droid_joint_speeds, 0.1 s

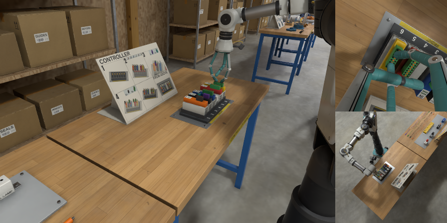R joints 75 106 -90 91 -86 75 95, 290 -645 981, 0 0 -100, 35 94 0, 42, tips 0 53 154, 12 6 199, -13 7 199. Torso joints 455. Base. Camera 288 504 1398, 20 -86 -48, -97 -24 2

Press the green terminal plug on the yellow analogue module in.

[0.00, 0.02, 0.02, 0.01, 0.00, 0.02, 0.00, 0.73, 0.000, 0.000, 0.000, 0.000, 0.000, 0.000, 0.000, 0.000, 0.000, -0.001, 0.000, 0.000, 0.00]
